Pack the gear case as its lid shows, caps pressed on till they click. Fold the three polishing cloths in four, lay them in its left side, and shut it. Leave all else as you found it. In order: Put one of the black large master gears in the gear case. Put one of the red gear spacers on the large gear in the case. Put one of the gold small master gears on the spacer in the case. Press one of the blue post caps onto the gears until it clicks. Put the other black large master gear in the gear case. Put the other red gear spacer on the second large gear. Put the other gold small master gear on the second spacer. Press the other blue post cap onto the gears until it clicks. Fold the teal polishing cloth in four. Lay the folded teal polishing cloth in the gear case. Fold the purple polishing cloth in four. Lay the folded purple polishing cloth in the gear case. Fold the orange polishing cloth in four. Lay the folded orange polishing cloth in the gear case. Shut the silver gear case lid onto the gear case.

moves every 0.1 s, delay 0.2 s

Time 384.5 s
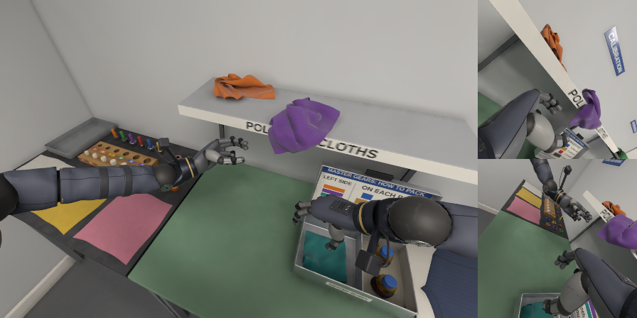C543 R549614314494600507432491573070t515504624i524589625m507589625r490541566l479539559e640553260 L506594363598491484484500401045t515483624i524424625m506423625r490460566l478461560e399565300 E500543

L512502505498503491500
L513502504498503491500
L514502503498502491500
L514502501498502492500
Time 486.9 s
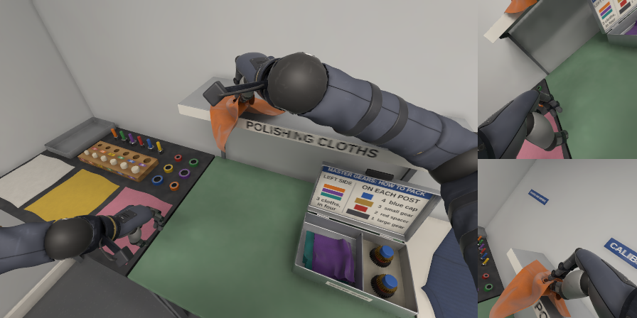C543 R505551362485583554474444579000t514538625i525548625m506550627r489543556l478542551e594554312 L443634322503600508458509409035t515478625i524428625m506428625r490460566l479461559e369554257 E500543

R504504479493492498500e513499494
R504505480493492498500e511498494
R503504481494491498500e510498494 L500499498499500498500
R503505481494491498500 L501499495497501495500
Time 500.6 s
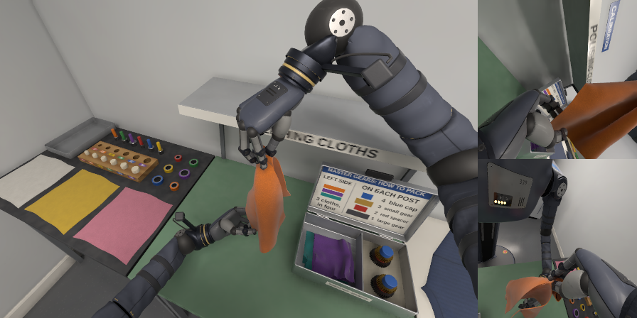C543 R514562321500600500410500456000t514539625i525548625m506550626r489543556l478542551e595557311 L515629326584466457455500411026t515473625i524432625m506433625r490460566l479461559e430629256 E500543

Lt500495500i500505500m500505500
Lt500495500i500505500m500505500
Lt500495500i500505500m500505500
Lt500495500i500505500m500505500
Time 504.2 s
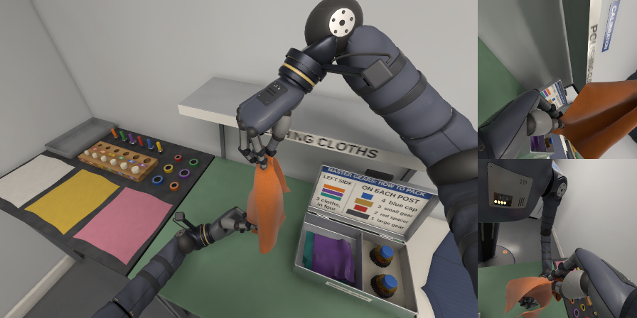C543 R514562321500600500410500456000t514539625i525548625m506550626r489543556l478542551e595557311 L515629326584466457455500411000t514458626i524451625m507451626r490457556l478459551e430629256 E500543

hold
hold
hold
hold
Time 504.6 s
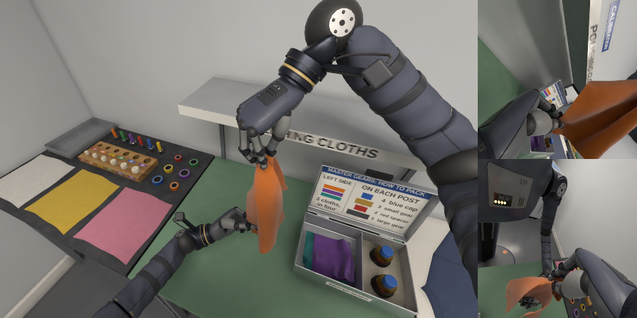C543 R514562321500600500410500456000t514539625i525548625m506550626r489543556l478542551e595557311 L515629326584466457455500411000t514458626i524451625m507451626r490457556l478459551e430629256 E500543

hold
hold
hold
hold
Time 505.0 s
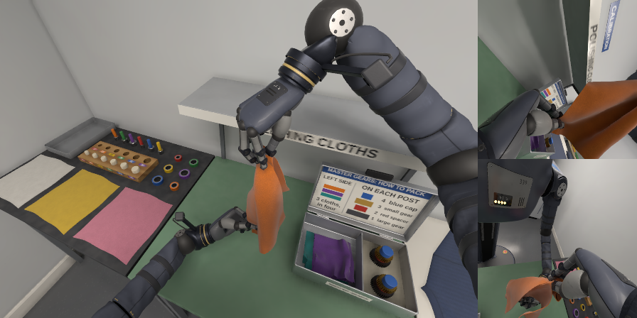C543 R514562321500600500410500456000t514539625i525548625m506550626r489543556l478542551e595557311 L515629326584466457455500411000t514458626i524451625m507451626r490457556l478459551e430629256 E500543

hold
R503501500500502500500 L498497499501500502500
R506503499500504500500 L495494499502500505500
R510506499500507500500 L492492500503500507500
R512507499500508500500 L490490500504500508500
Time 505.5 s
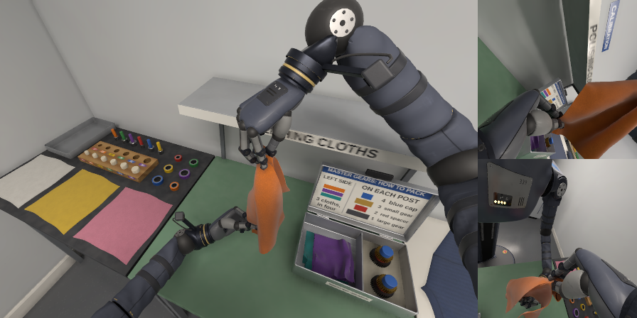C543 R515562321500600500410500457000t514539625i525548625m506550626r489543556l478542551e596557311 L514628326584467457455500411000t514458626i524451625m507451626r490457556l478459551e429629256 E500543

R513508499500510500500 L488487500505500509500e473489505
R514509499500511500500 L487486500506500510500
R515510498500512500500e522503485 L487486500506500511500
R514510498500512500500e522503484 L487485499506500511500
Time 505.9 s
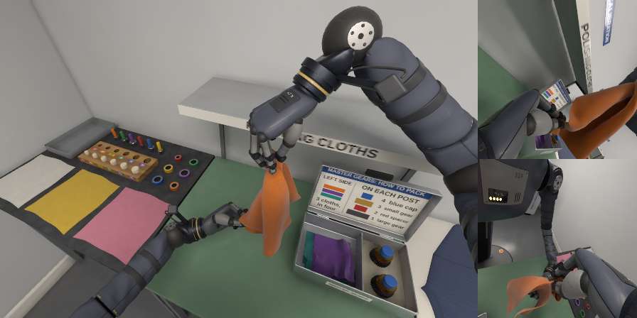C543 R519565321500600500405500468000t514539625i525548625m506550626r489543556l478542551e603559307 L510625326587480456455500411000t514458626i524451625m507451626r490457556l478459551e419626257 E500543

R513510499500511500500e519503485 L487485499506500511500
R511510499500511500500 L488485499506500511500
R510510499499511500500 L488485499506501511500
R509510499498511500500 L489485499507502511500
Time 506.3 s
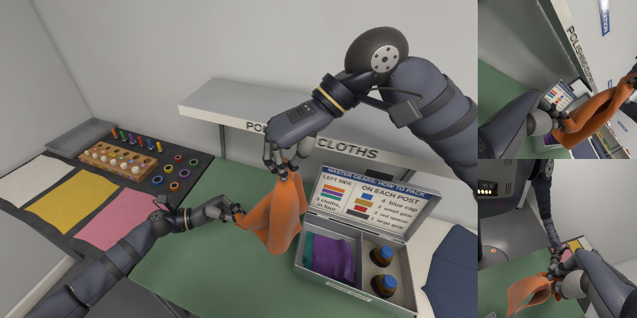C543 R525569320500600500401500484000t514539625i525548625m506550626r489543556l478542551e612561301 L505620326589496455455500411000t514458626i524451625m507451626r490457556l478459551e407619260 E500543

R509511499497510500500 L489485499507502511500
R509511500496509501500 L489484498506502511500
R509510500496509501500 L489484498506502511500
R509510499497509501500 L489484498507502511500
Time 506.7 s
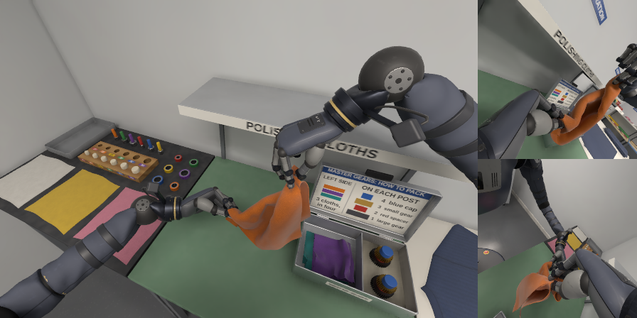C543 R530574320500600497400500502000t514539625i525548625m506550626r489543556l478542551e618563295 L500613326587518454453501412000t514458626i524451625m507451626r490457556l478459551e397610264 E500543

R508510499497509501500 L490485498507502511500
R507510499496510500500 L490485498507503511500
R507511500496510500500 L491484498506503511500
R506511500497509501500 L491484498506502511500
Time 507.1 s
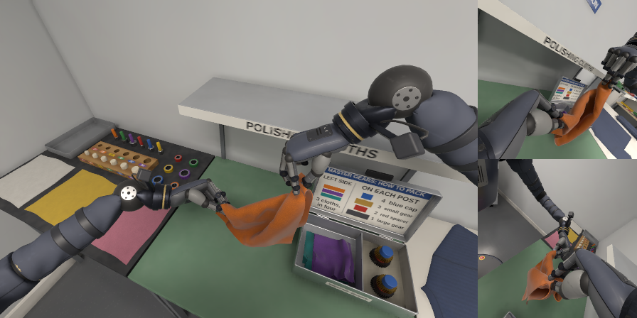C543 R533579319498600493401499514000t514539625i525548625m506550626r489543556l478542551e623565289 L495608325582535454451501413000t514458626i524451625m507451626r490457556l478459551e390600267 E500543

R505511500497509501500 L492485497507502511500
R504511499496509501500 L493485497507502511500
R503511499496509501500 L495485497507503510500
R501511500496509501500 L496485498507504510500
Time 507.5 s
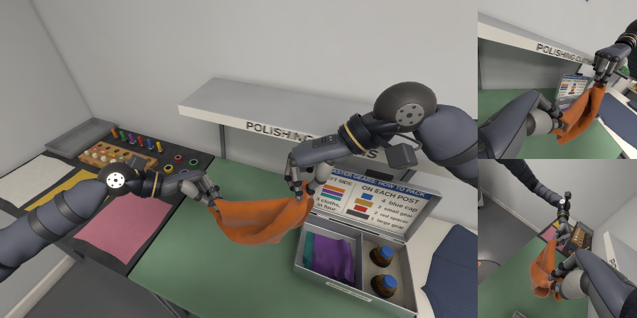C543 R536583319495599488404499528000t514539625i525548625m506550626r489543556l478542551e626566285 L491602324573552456448501415000t514458626i524451625m507451626r490457556l478459551e385591270 E500543

R501512501496509502500 L496486498507505510500
R501512501496508503500 L496486498507505509500
R502512500495508503500 L496486498508506509500
R502512499495508503500 L497485497508506509500e499485511
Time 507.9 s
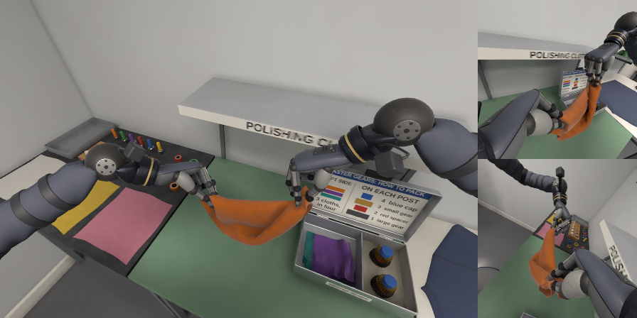C543 R537589319491598482410500543000t514539625i525548625m506550626r489543556l478542551e628568281 L488595323560569459443501418000t514458626i524451625m507451626r490457556l478459551e384584275 E500543

R501512499496508504500 L498486497508506508500
R501512500496508504500 L497486498507506508500
R501513500495507503500 L498486498507506509500
R501513499495507503500 L498487497508505509500
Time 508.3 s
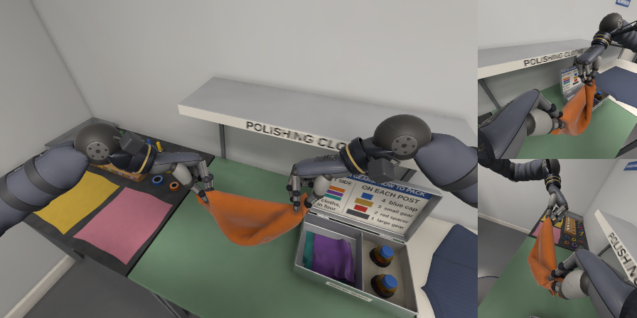C543 R537594319483596476416498554000t514539625i525548625m506550626r489543556l478542551e631570277 L486589322546581464436502423000t515458626i524451625m507451626r490457556l478459551e384578280 E500543

R501512499496508503500 L499488497507505508500
R500511499496507503500 L499488498506505507500
R500510499496506502500 L499490498506505506500
R501509499497505502500 L500492498506504506500
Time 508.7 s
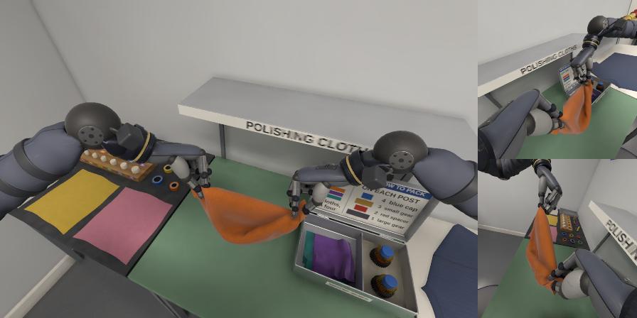C543 R537599318477593472421499562000t514539625i525548625m506550626r489543556l478542551e632571273 L485584321534589469431502428000t515458626i524451625m507451626r490457556l478459551e386573284 E500543

R500507499498504502500 L500493499504503505500
R500506499498504501500 L500493499503503504500
R500504500
L500499499501501501500
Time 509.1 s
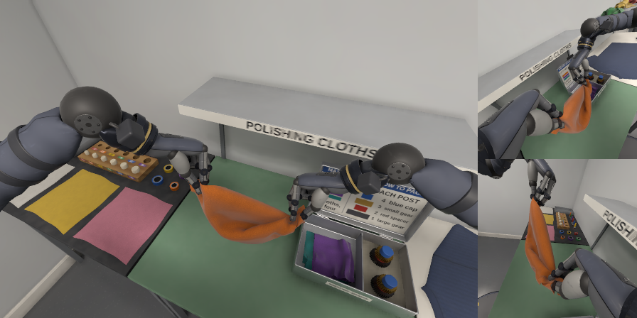C543 R537603318470591469428500569000t514539625i525548625m506550626r489543556l478542551e633572270 L484580321523594475426500433000t515458626i524451625m507451626r490457556l478459551e388570288 E500543

hold
hold
hold
hold
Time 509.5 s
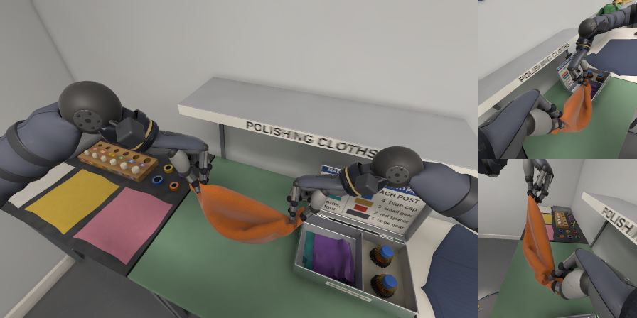C543 R537604318470590469429500570000t514539625i525548625m506550626r489543556l478542551e633572270 L484579320520595477424500435000t515458626i524451625m507451626r490457556l478459551e389569289 E500543

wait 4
R500500499499500501500t504530486i494487494m499485491 L501498500501502500500
Rt503518492i497496498m500495495r500499502l500499501 L502496500502505501500
Rt501497498i499511501m501511498r501498506l501499503 L502495500503507502500
Rt500484500i499522501m500518499r501497507l501498507 L502495500504508502500
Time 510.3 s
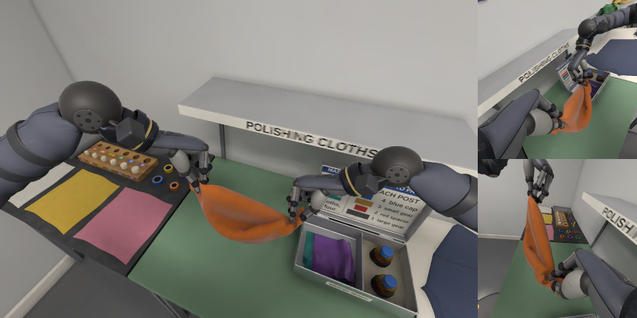C543 R537604318469590469429500570000t514539625i525548625m506550626r489543556l478542551e634572270 L484579320520595477424500435000t515458626i524451625m507451626r490457556l478459551e389569289 E500543

R502503500499501501500t500480501i499521500m500521500r500499508l501499505 L503495500504509502500
R504505499498503503500t500484501i499516499 L504494499504510502500
R506507499497504505500t500494500i499506499m500506500r500500502l500500502 L503495499504510502500
R507509499496504506500i500501500m500501500r500500501 L503495499505510502500
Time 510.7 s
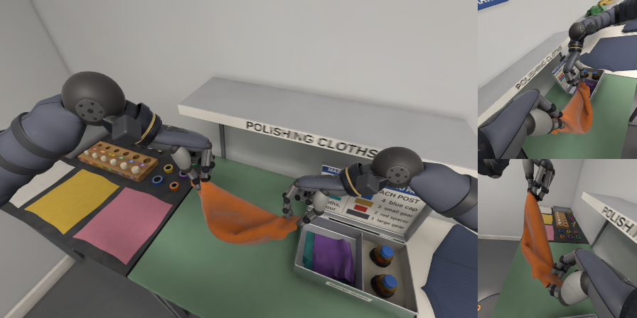C543 R537604318469590468429500570016t515532624i525563626m506563625r490540562l479540556e634573269 L485577321515597479418501443000t515458626i524451625m507451626r490457556l478459551e391568292 E500543

R507511499495505507500m500499500l500500502 L504495499505510502500
R508511499494506508500i500499500 L503496500504510502500
R508511500494506508500m500499500 L503496500504510502500
R507511501494506508500 L503496499504510502500
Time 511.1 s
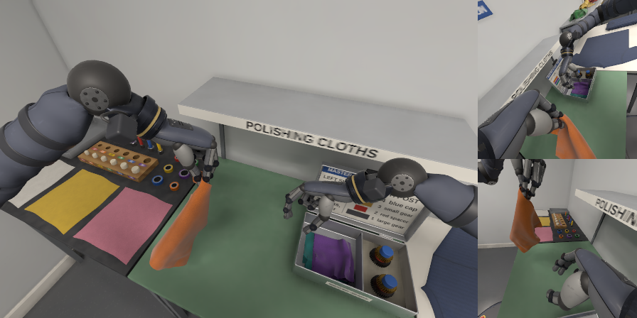C543 R539608317460585466433499575036t515521624i524573625m506573625r490540566l478539558e636572264 L486575320509598484410502457000t515458626i524451625m507451626r490457556l478459551e394567295 E500543

R506510501494505508500l501499500 L503497499504510502500
R505510501494505508500 L502498499504510502500
R504509501494506508500 L502498500504510501500
R504507501494506508500 L502498500503511501500
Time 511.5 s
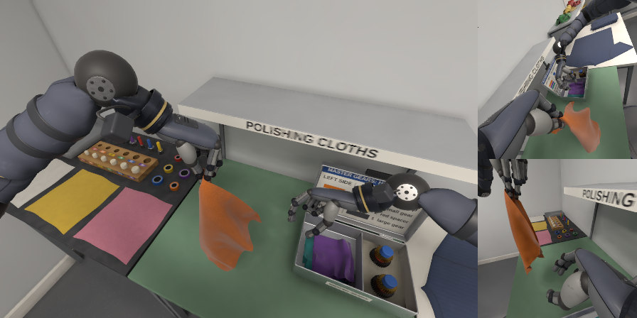C543 R542612317447576462441498580035t515521624i524572625m506572625r490540566l478540559e638573259 L487573320504599489404501471000t515458626i524451625m507451626r490457556l478459551e397566298 E500543

R503506502494505508500e501501496 L502498499502511500500
R502506503494504509500 L502498499501511500500
R502506504495504509500 L502499500501511500500
R501505504495504510500 L502499500502511500500
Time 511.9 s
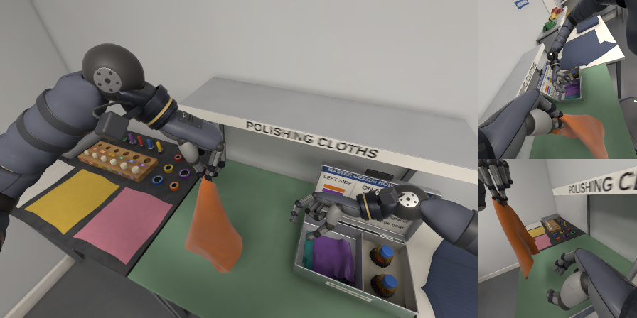C543 R543616318434563460448499586035t515521624i524572625m506572625r490540566l479539559e638573256 L488572320501600494401501489000t515458626i524451625m507451626r490457556l478459551e400565300 E500543

R500505505495504510500 L502499500502511500500
R500505505496503510500 L502498499501511500500
R500505505496503510500 L502499500501510500500
R499505506495504510500 L501499500501510500500
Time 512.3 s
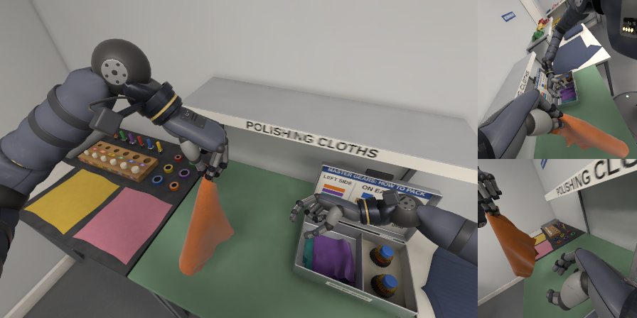C543 R543617320424551460453499588035t515521624i524572625m506572625r490540566l479539559e637578255 L489572320500600496400501503000t515458626i524451625m507451626r490457556l478459551e403566302 E500543

R498504506495504509500 L501499500501510500500
R498504506496503509500 L501499499502509500500
R497503506496503508500 L501500499501508500500
R497502506496503507500e492517497 L501500500501506500500
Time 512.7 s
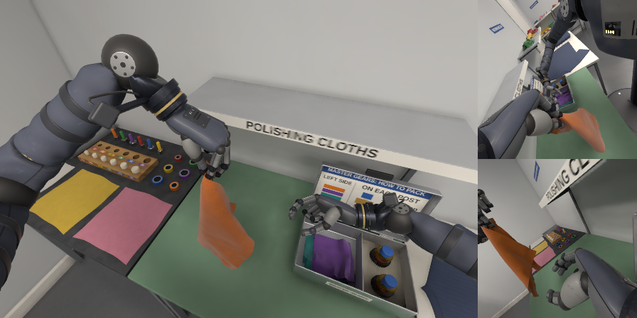C543 R543619322415536461458499591035t515521624i524572625m506572625r490540566l479539559e635584254 L490572320500600498402501519000t514458626i524451625m506451626r490457556l478459551e406566304 E500543

R498501506497502507500e491518497 L501500500501505500500
R498502504498502506500e492515497 L500500500500504500500
R498501504498502504500e494511498 L500500500500502500500
R498500502498501503500e495509498
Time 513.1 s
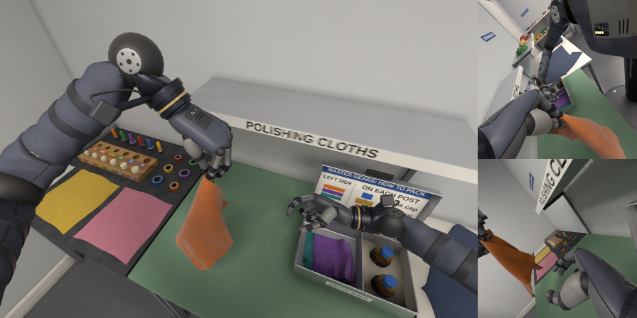C543 R542620325410522463462500593035t515521624i524572625m506572625r490540566l479539559e631591253 L490572320500600500405500530000t515458626i524451625m506451626r490457556l478459551e408566305 E500543

hold
hold
hold
hold
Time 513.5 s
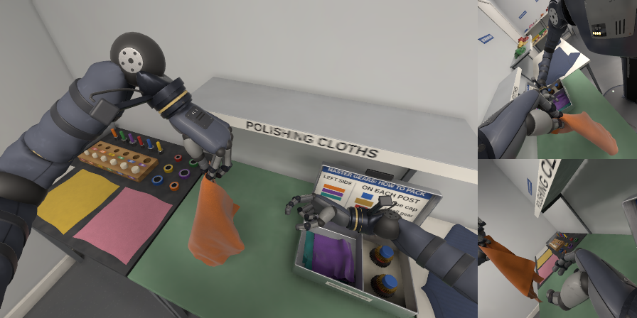C543 R541620326408517464464500593035t515521624i524572625m506572625r490540566l479539559e629595253 L490572321500600500405500532000t515458626i524451625m506451626r490457556l478459551e408566306 E500543

hold
hold
hold
hold
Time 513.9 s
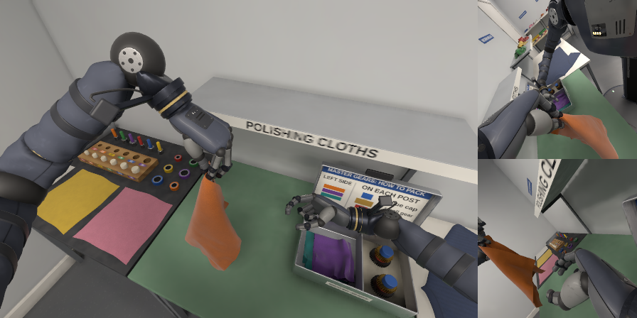C543 R541620326408517464464500593035t515521624i524572625m506572625r490540566l479539559e629595253 L490572321500600500405500532000t515458626i524451625m506451626r490457556l478459551e408566306 E500543

hold
hold
hold
hold
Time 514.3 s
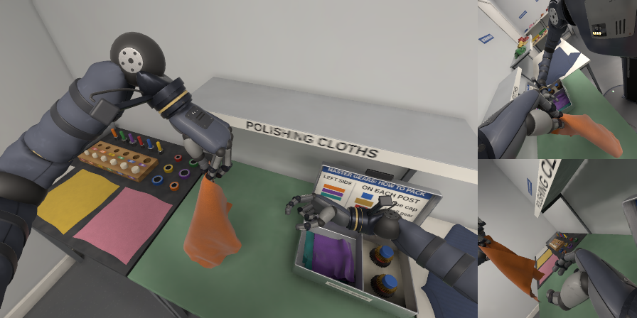C543 R541620326408517464464500593035t515521624i524572625m506572625r490540566l479539559e629595253 L490572321500600500405500532000t515458626i524451625m506451626r490457556l478459551e408566306 E500543

hold
hold
hold
hold
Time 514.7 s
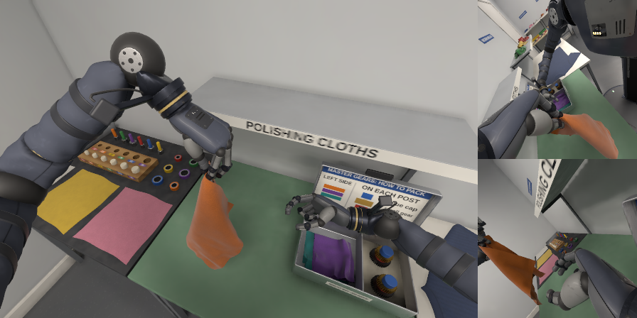C543 R541620326408517464464500593035t515521624i524572625m506572625r490540566l479539559e629595253 L490572321500600500405500532000t515458626i524451625m506451626r490457556l478459551e408566306 E500543

hold
hold
hold
hold
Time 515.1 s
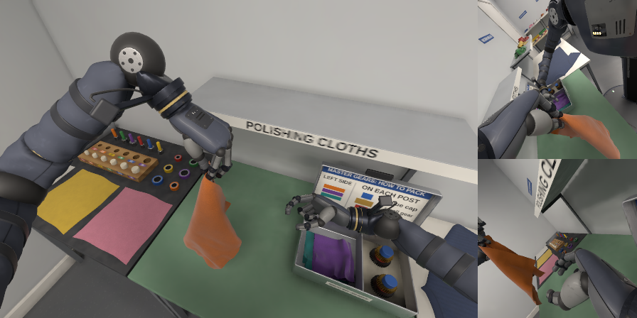C543 R541620326408517464464500593035t515521624i524572625m506572625r490540566l479539559e629595253 L490572321500600500405500532000t515458626i524451625m506451626r490457556l478459551e408566306 E500543

hold
hold
hold
hold
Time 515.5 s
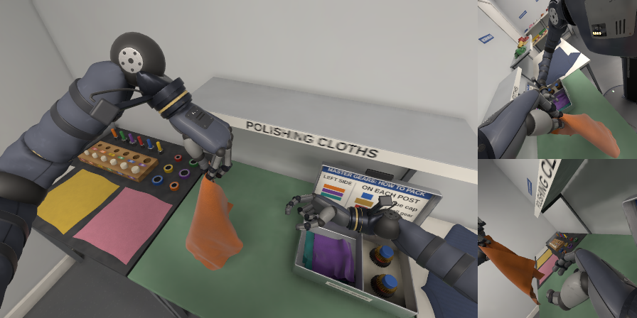C543 R541620326408517464464500593035t515521624i524572625m506572625r490540566l479539559e629595253 L490572321500600500405500532000t515458626i524451625m506451626r490457556l478459551e408566306 E500543

hold
L500500499500503500500
L500500499500505500500
L500499500500507500500
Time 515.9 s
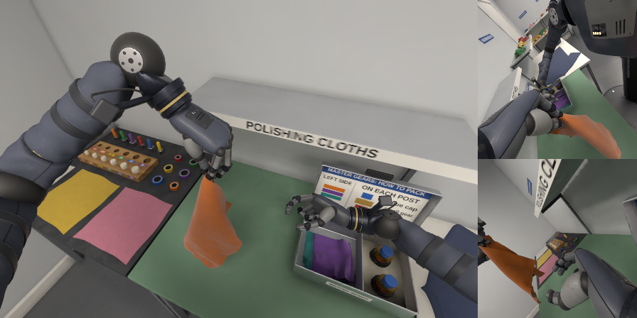C543 R541620326408517464464500593035t515521624i524572625m506572625r490540566l479539559e629595253 L490572321500600500405500532000t515458626i524451625m506451626r490457556l478459551e408566306 E500543

L500499500500508500500
L500500500500510500500
L500500500500511500500
L500500500500511500500
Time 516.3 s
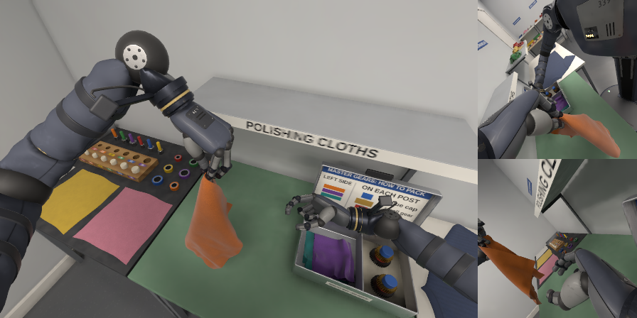C543 R541620326408517464464500593035t515521624i524572625m506572625r490540566l479539559e629595253 L490571320500600500409500541000t515458626i524451625m506451626r490457556l478459551e410566307 E500543

L500500500500510500500
L500500500500510500500
L500500499500511501500e507495504
L500500499500511501500e503491503
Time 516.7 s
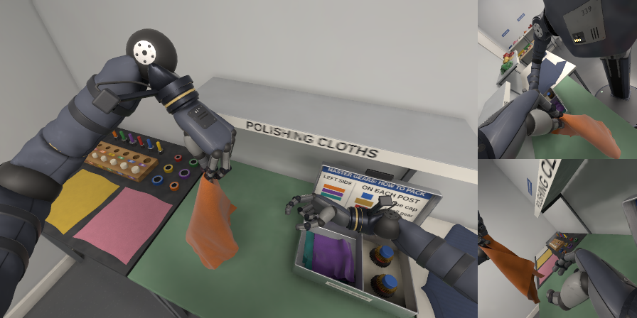C543 R541620326408517464464500593035t515521624i524572625m506572625r490540566l479539559e629595253 L490572321500600500417500555000t515458626i524451625m506451626r490457556l478459551e413566308 E500543

R499500500 L500500500500511500500e499486502
R496499501500499500500 L500499500500511500500e499485502
R492497502500498500500e495507504 L499499500500511500500e501487502
R489496502500497500500e493509505 L499500500500511500500
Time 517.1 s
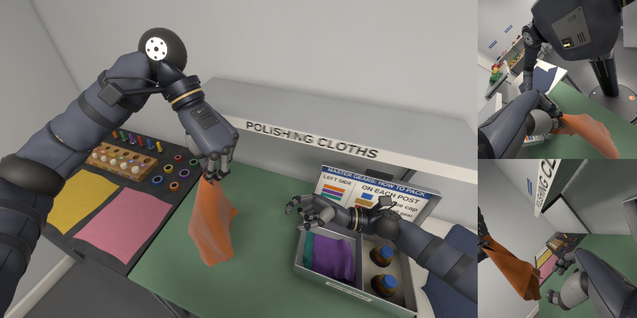C543 R541620327408517464464500593035t515521624i524572625m506572625r490540566l479539559e629595253 L490572320500600500427500568000t514458626i524451625m506451626r490457556l478459551e415563310 E500543

R488495502500497501500e493507507 L500500500500511500500e504491502
R488495502500497501500e494505508 L500500500500511500500e502486502
R489495502500497500500e494504509 L500500500500511500500e502485502
R489495503500497500500e495503510 L500500499500510500500e503487502
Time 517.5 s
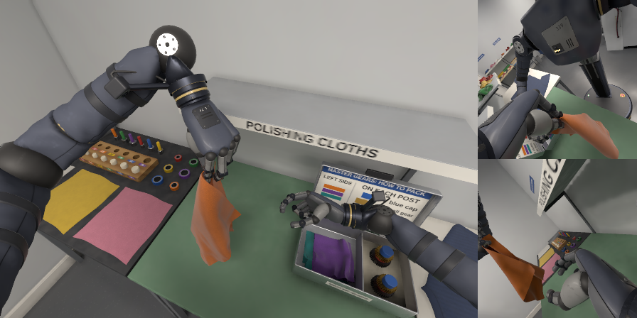C543 R537618327410517461460500592035t515521624i524572625m506572625r490540566l479539559e627598255 L490572320500600500439500579000t515458626i524451625m506451626r490457556l478459551e416558311 E500543

R488495502500497500500 L500500499500510500500
R488495502500497500500 L500500500500511500500e506491503
R488495502500497500500 L500500500500510500500e504485501
R488496502500497500500 L500499500500509500500
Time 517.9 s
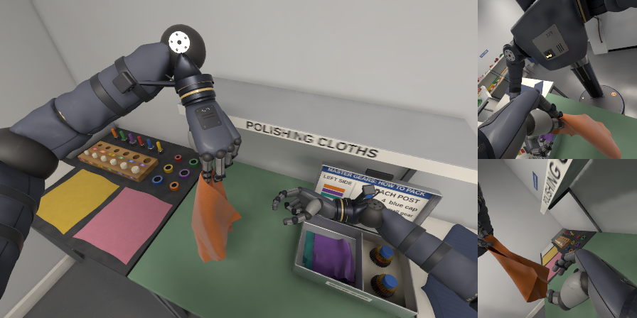C543 R532616328411516457457500590035t515521624i524572625m506572625r490540566l479539559e624599259 L490572320500600500451500587000t514458626i524451625m507451626r490457556l478459551e418553312 E500543

R488495502500497500500 L500499500500508500500e504491501
R489495502500497500500 L500500500500507500500
R489496502500497501500 L500500500500506500500e502491500
R491496502500498501500 L500500500500504500500
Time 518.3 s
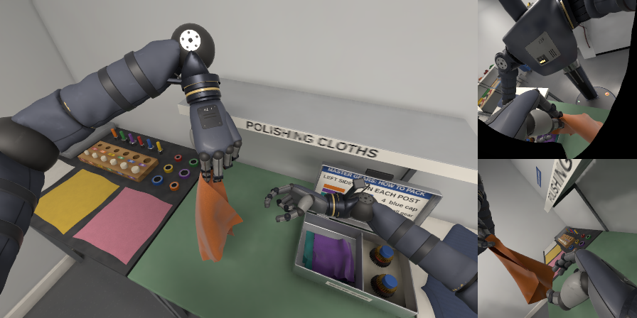C543 R526614329414516452452500588035t515521624i524572625m506572625r490540566l479539559e622600264 L490571320500600500465500594000t514458626i524451625m507451626r490457556l478459551e419548312 E500543

R493497502500498500500 L499499500500503500500
R496498501
hold
hold
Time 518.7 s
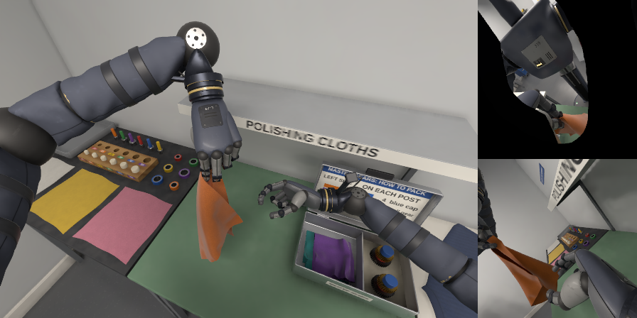C543 R522612330415516449448500586035t515521624i524572625m506572625r490540566l479539559e619601267 L490571320500600500472500596000t514458626i524451625m507451626r490457556l478459551e420545313 E500543

hold
R500500499
hold
hold
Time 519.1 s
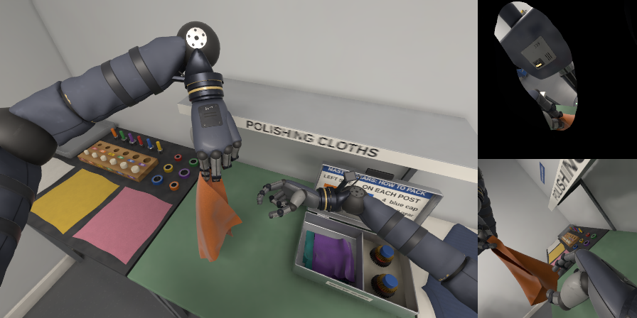C543 R522611330416516449448500586035t515521624i524572625m506572625r490540566l479539559e619601268 L490571320500600500472500596000t514458626i524451625m507451626r490457556l478459551e420545313 E500543

hold
hold
hold
hold
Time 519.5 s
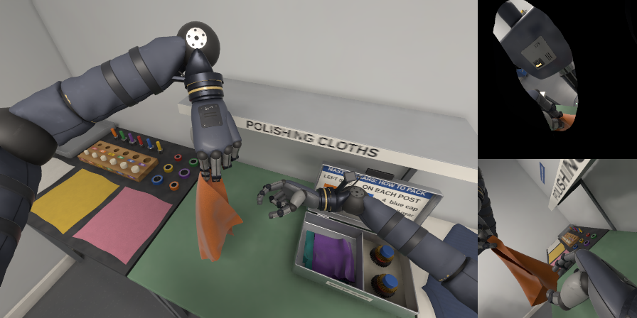C543 R522611330416516449448500586035t515521624i524572625m506572625r490540566l479539559e619601267 L490571320500600500472500596000t514458626i524451625m507451626r490457556l478459551e420545313 E500543

R496500498
R492500495
R490500494
R490500494 L500500499
R490500494
R490500494
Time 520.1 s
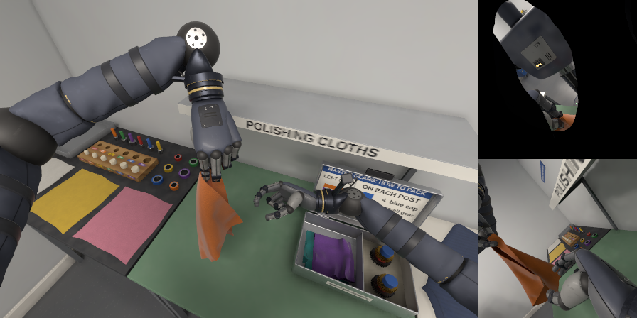C543 R519612328416516449448500586035t515521624i524572625m506572625r490540566l479539559e619601267 L490571320500600500472500596000t514458626i524451625m507451626r490457556l478459551e420545313 E500543

R489500493
R489501493 L500500500
R489501494
R489501494
